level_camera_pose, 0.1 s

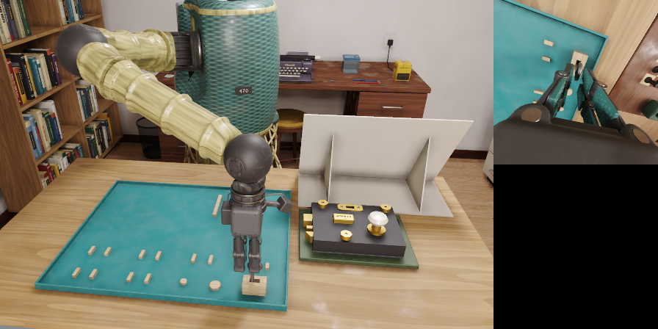R 0 551 615, -1 100 -1, -11 -1 -99, 18. Base. Camera 641, 0 48 88, 100 0 0
R500638404499600499489499401018 B500500500

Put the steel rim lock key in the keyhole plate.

R500639404
